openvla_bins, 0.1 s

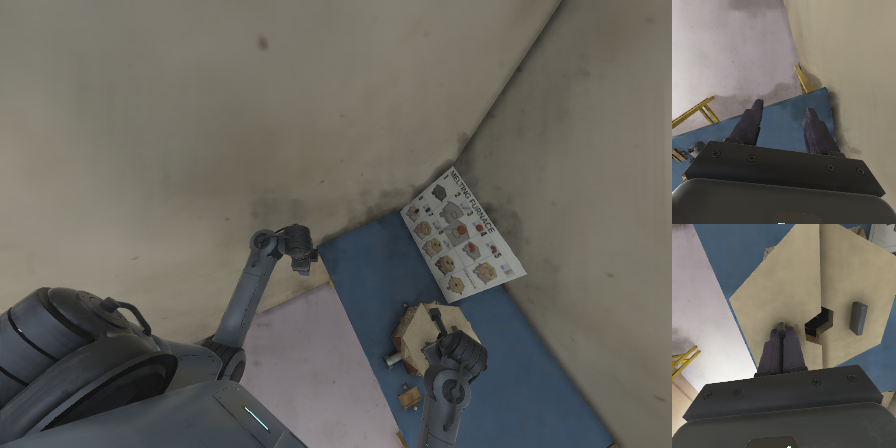R 272 359 730, 0 42 91, 91 -38 17, 8. L -99 131 848, 0 41 91, 9 -91 41, 57. Base. Camera 1018, 0 -41 -91

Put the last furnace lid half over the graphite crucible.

128 129 131 128 128 128 0 128 128 128 128 128 128 154 128 128 128
